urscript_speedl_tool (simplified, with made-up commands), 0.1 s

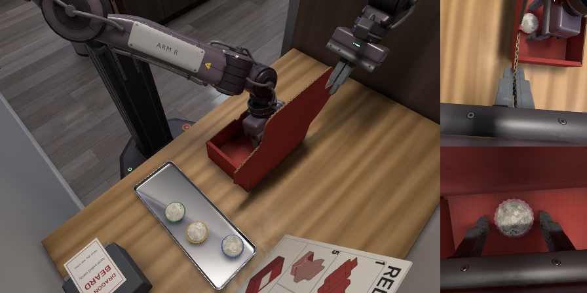R 110 619 405, 22 95 -22, -71 0 -70, 66. L 242 466 463, -35 89 -29, -70 -5 72, 2. Base. Camera 1448, -3 84 55, 100 4 0

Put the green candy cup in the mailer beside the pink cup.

right: speedl(in_tool([0.052, -0.006, -0.173, 0.00, 0.00, 0.00]), a=5)
right: rq_move(103)
left: speedl(in_tool([0.000, 0.000, 0.000, 0.00, 0.00, 0.00]), a=5)
left: rq_move(254)
set_base([0.000, 0.000, 0.00])
